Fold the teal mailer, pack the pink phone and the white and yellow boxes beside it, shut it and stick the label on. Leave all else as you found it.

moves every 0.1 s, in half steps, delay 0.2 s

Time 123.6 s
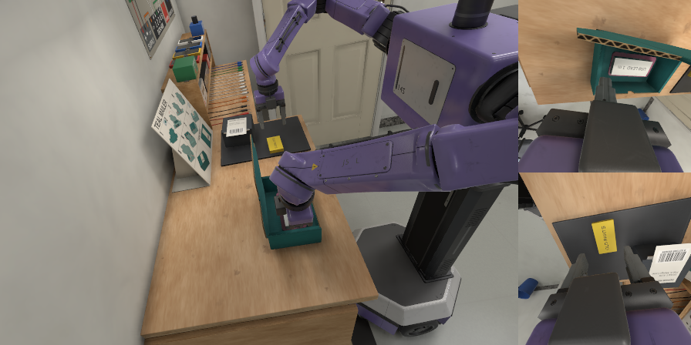C542 R491638457500600500401500488068e541553517 L502636349498596527492473596000e566544296

R500576500500500500500
R503552501
R502534499
R500526500
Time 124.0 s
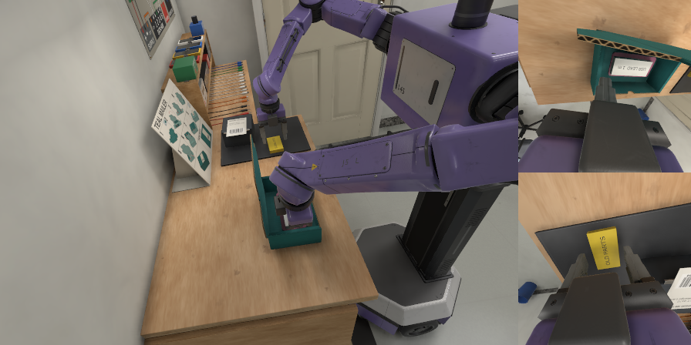C542 R491654457500600500401500489068e536559514 L501636349498596527492473596000e566544296

R500516500
R500508500
hold
hold
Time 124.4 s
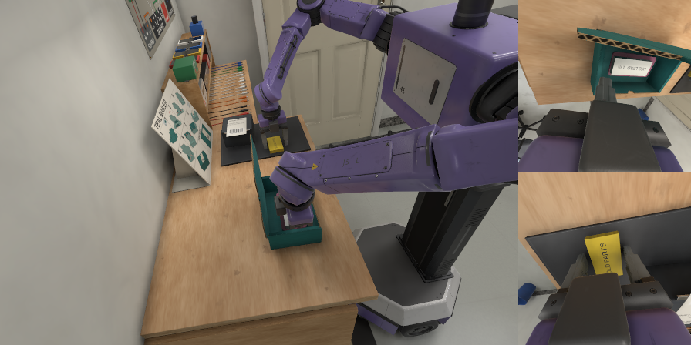C542 R491658457500600500401500489068e535560513 L501636349498596527492473596000e566544296

R500500500500500500460
R500500500500500500460
R500500500500500500460
R500500500500500500490
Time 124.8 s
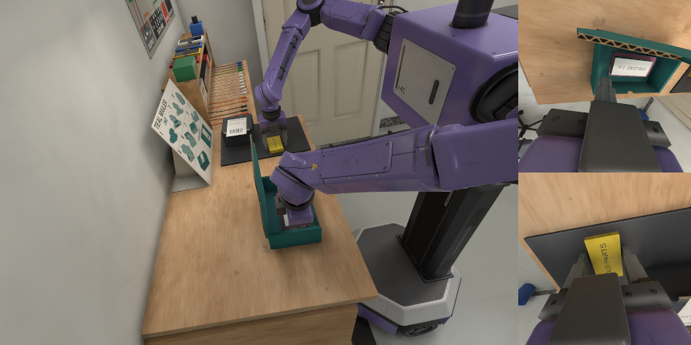C542 R491659457500600500401500489051e535560513 L501636349498596527492473596000e566544296

R500500500500500500490
R500500500500500500490
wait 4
R500456500
R502414499e526470517
R501384490e529458514
R504390473e516460499
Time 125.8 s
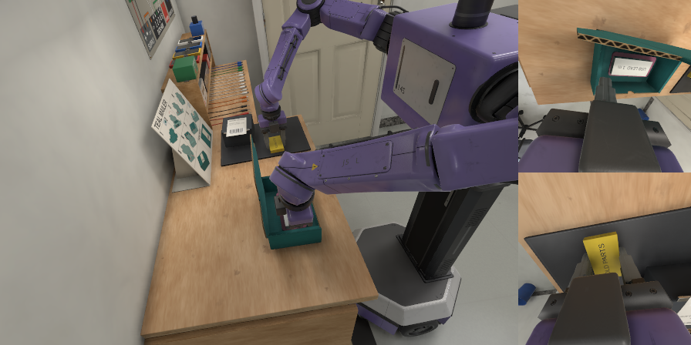C542 R491655457499600500401499489050e538557515 L501636349498596527492473596000e566544296

R506418441
R510452407
R511480384502502499500
R511490377e451480410
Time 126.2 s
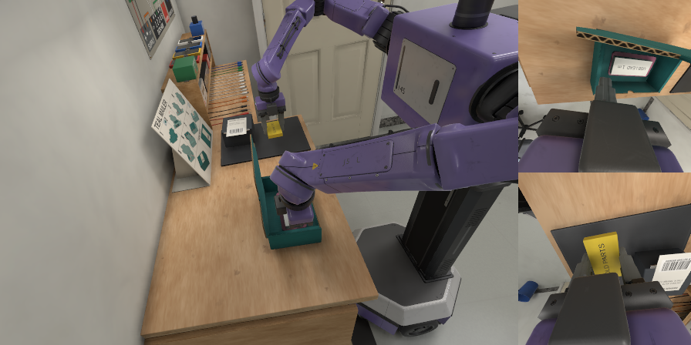C542 R492637450499600500401499489050e537550511 L502636349498596527492473596000e566544296

R511494377
R512494378
R512494378497502499500
R511494377e472496401
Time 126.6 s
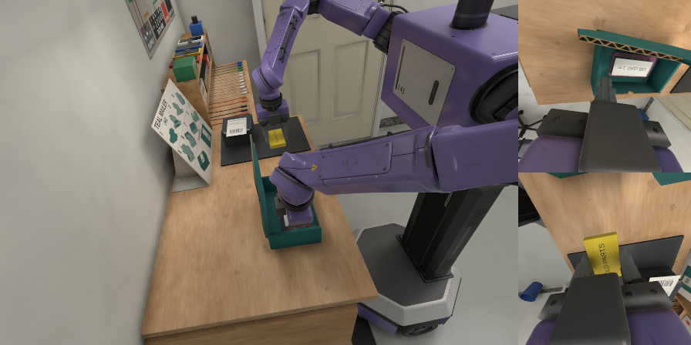C542 R494635426500600501401500490050e529546494 L501636349498596527492473596000e566544296

R510496375e476504400
R511498377498502501500e482508399
R512502378e488512397
R512510378e492522395
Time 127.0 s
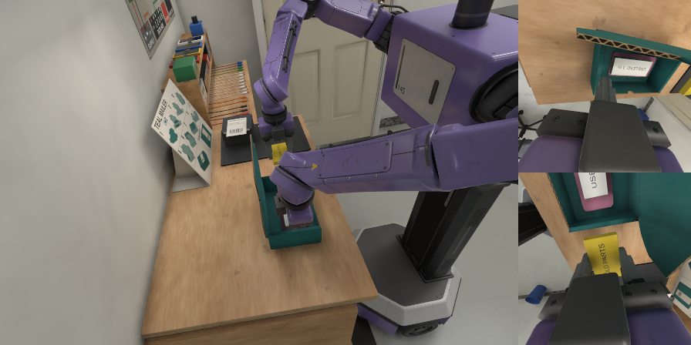C542 R496634407500600501400501491050e525546475 L501636349498596527492473596000e566544296

R511520380e494534395
R509528388
R506522423
hold
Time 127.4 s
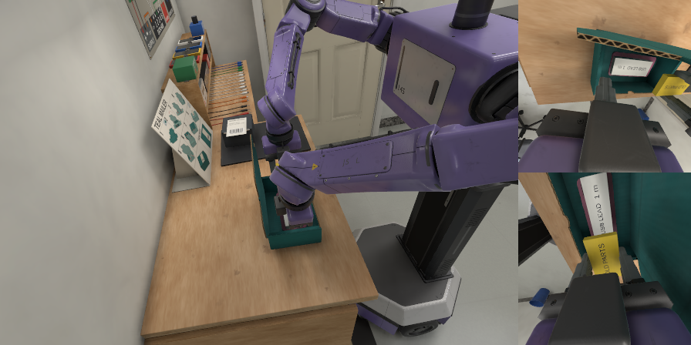C542 R498637382500600501400501491050e524551455 L501636349498596527492473596000e566544296

hold
R499500503
hold
hold
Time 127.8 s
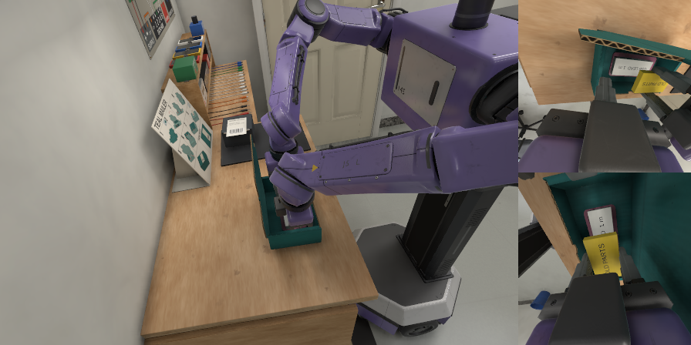C542 R499639378500600500400500491050e524553451 L501636349498596527492473596000e566544296

hold
hold
hold
hold
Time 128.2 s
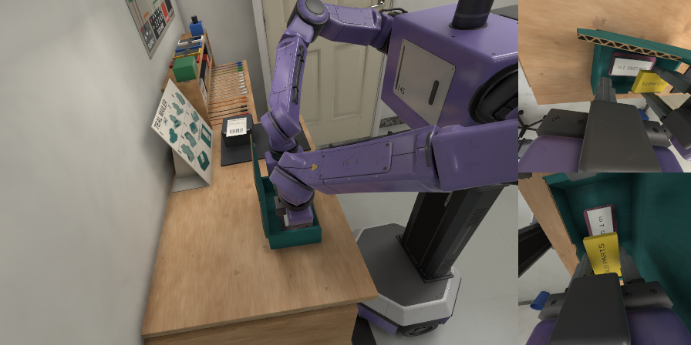C542 R498639377500600500400500491050e524553451 L501636349498596527492473596000e566544296

hold
R500544500500502500500
R501584502
R501588502500502500500
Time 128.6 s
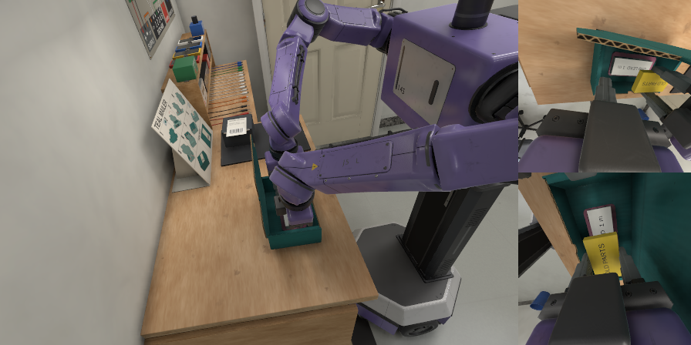C542 R498640378500600500400500492050e524553451 L501636349498596527492473596000e566544296

R498554501
R498526501
R501516502
R501510502
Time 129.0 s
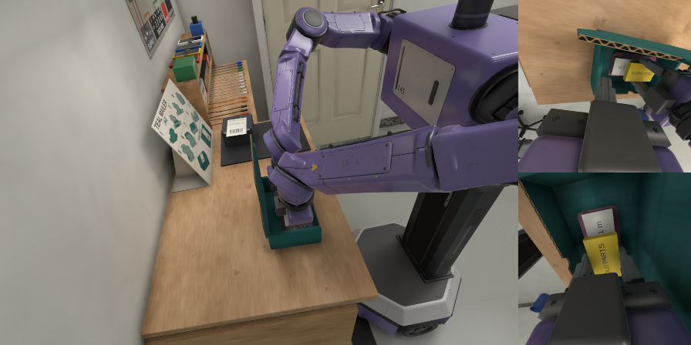C542 R498652378500600500400500493050e523559448 L501636349498596527492473596000e566544296

R500506500500500500511
R500502500e498506504
hold
hold
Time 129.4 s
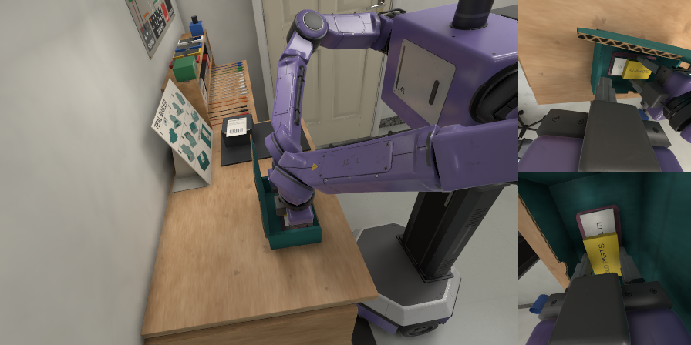C542 R498654378500600500400500493061e523560448 L501636349498596527492473596000e566544296

hold
hold
R500458500
R500416500
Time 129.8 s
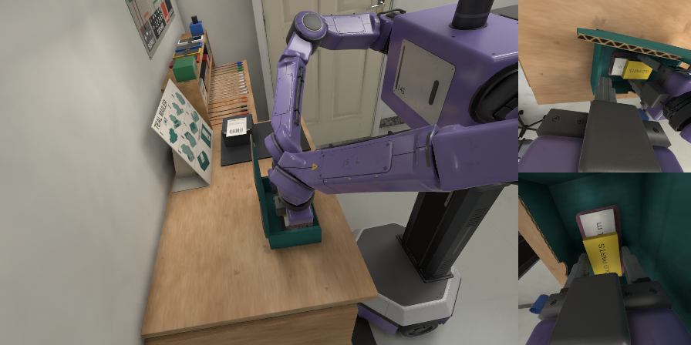C542 R498654378500600500400500493061e522561449 L501636349498596527492473596000e566544296

R501384502499500503500e514434524
R503380508499500506500e517432529 L501500502
R505380514499500513500e523424535 L501506502
R503380519499500520500e530418538 L499514503
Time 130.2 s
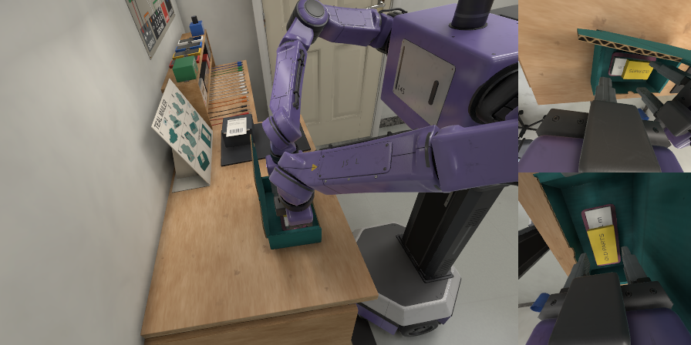C542 R499637378498600500400498493061e524551452 L501636349498596527492473596000e566544296

R506382523500500524500e537418540 L499520503
R506382527498500526500e542420541 L499524503
R506382527499500527500e548424542 L499526503
R502384528499500527500e550432541 L498526501
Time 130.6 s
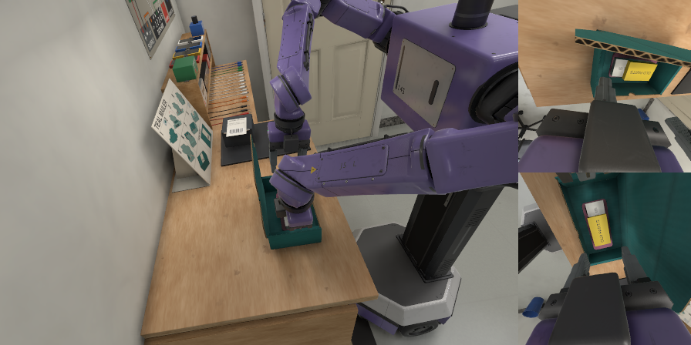C542 R499616382484599499402484493061e531536460 L501639350498596527492473596000e565545296

R484394523500500524500e541448533 L500528500
R458410521500502522500e526468524 L499526498
R425448510e499500503 L500518500
R406484500e479526487
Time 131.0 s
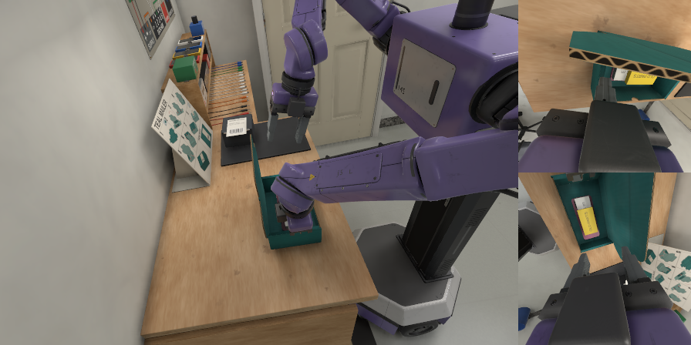C542 R497596386469595498405469493061e538526466 L501644350498596527492473596000e563547297

R425508495500500500500 L499512498
hold
R489504498
hold
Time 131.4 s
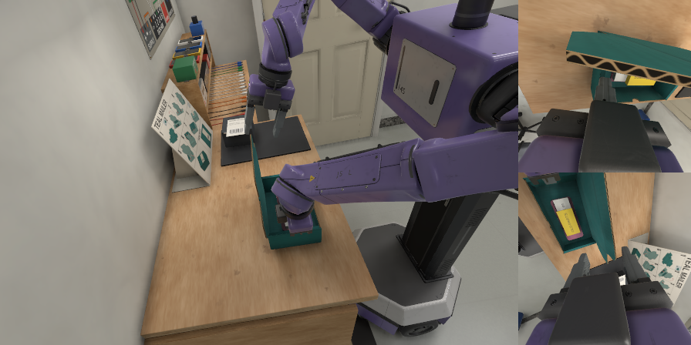C542 R485595387467594498406467493061e535530464 L501644350498596527492473596000e563547297

hold
hold
hold
R496500498
R495502496
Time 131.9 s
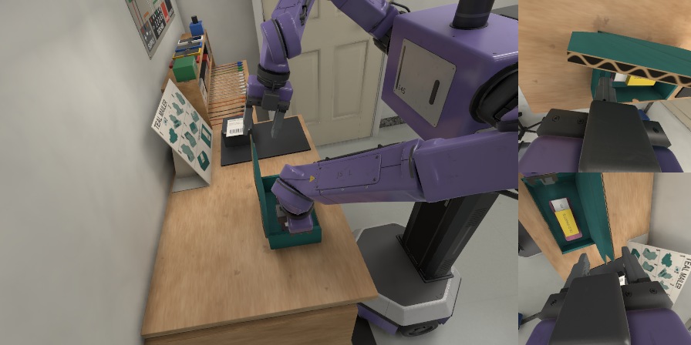C542 R485595387466594498406466493061e535530464 L501644350498596527492473596000e563547297

hold
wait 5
R496516498
R495534496500498500495
R491550497
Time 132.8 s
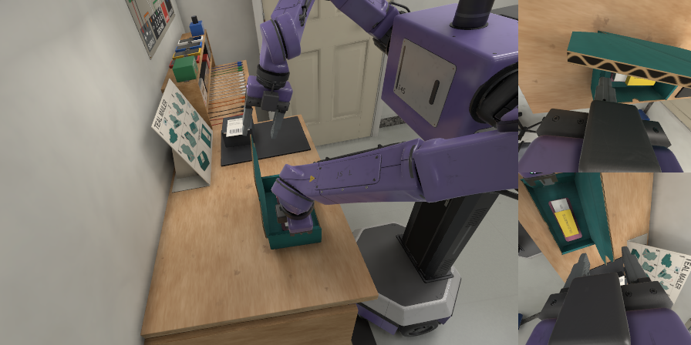C542 R484595386466594497406466493061e535530464 L501644350498596527492473596000e563547297

R486554497
R486538497
hold
hold
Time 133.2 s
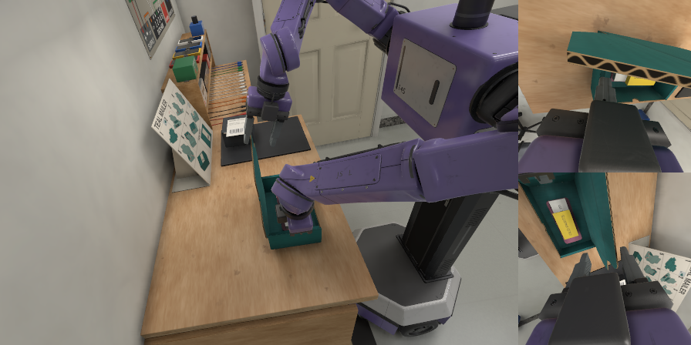C542 R483603386467594497406466493056e533533462 L501644350498596527492473596000e563547297

R497502499500500500460
R497502499500500500460
R497502499500500500460
R499502498500500500484
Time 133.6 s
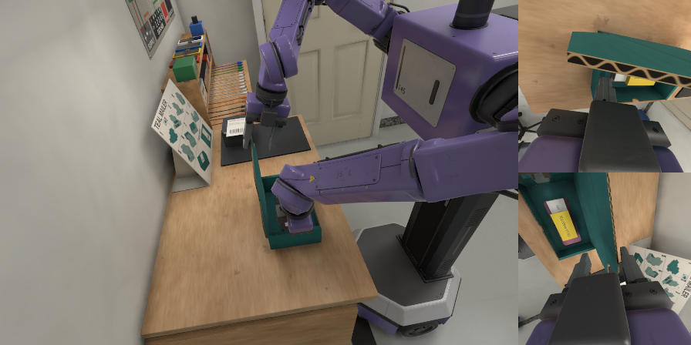C542 R482604386466594497406466493029e532533462 L501644350498596527492473596000e563547297

hold
hold
hold
R492502498500500517500
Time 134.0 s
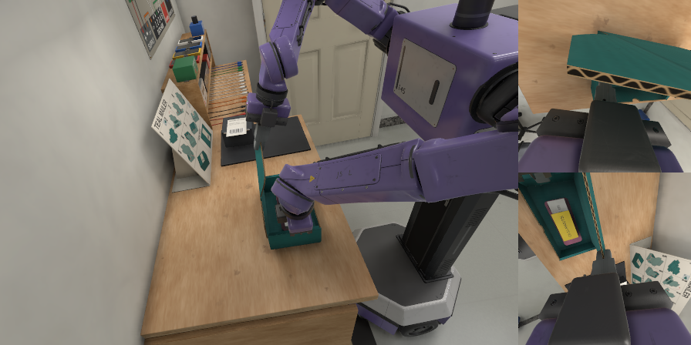C542 R483604386467594497406467493002e532533462 L501644350498596527492473596000e563547297

R489504498498500533500e516478502
R487506499497500543500
R484508498497500546500
R484510498498500547500
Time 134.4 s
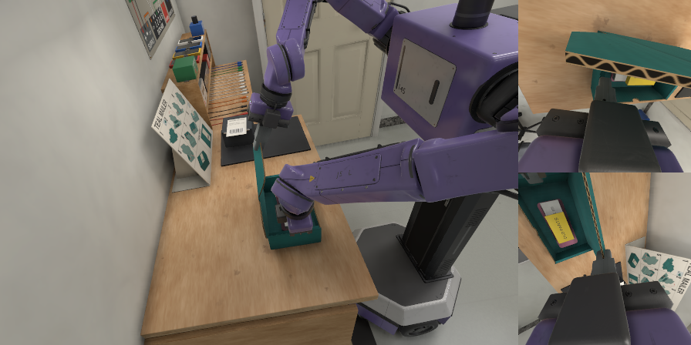C542 R482605386450587495413450493002e534530463 L501644350498596527492473596000e563547297

R484512498498502547500e530474465
R484514498499502544500
R483516500499502544500
R483520500499502544500
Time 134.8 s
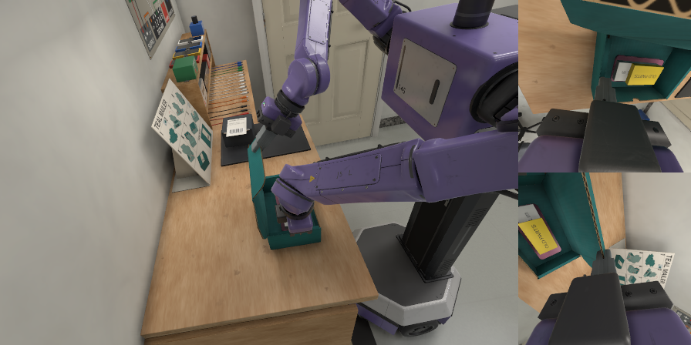C542 R480606385430571493429430495002e539525458 L501644350497596527492473596000e563547297

R481522501499504544500
R481524501499504544500e512516429
R479526502500504543500e493534440
R479528502499506542500e471554454
